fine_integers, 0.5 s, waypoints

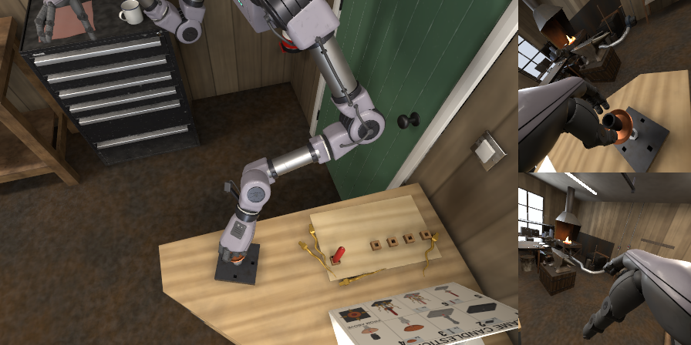R 503 -147 538, 22 52 -83, 88 25 40, 96, tips 15 -12 123, 26 105 124, 5 106 125, -16 106 122, -40 102 103. L 301 454 179, 0 0 -100, -82 -57 0, 41, tips 15 -19 125, 23 -74 125, 5 -74 125, -11 -40 66, -27 -38 59. Base. Camera 354 775 1100, -21 -48 -85, -91 42 -1
50317,-14680,53824,-16293,-23980,-8811,9600,1503,-1207,12306,2592,10549,12441,500,10639,12530,-1611,10625,12172,-3973,10206,10316,30096,45370,17891,-27789,14637,68,4050,1520,-1878,12475,2295,-7434,12523,500,-7423,12525,-1130,-4006,6605,-2713,-3798,5906,0,0,0

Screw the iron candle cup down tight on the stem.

50302,-14702,53826,-16290,-23980,-8809,9600,1499,-1201,12307,2592,10539,12445,500,10631,12533,-1610,10615,12175,-3972,10200,10320,30091,45343,16335,-27827,14604,46,3892,1523,-2122,12476,2291,-7290,12523,500,-7275,12523,-1149,-4004,6615,-2720,-3796,5914,-5,-12,2
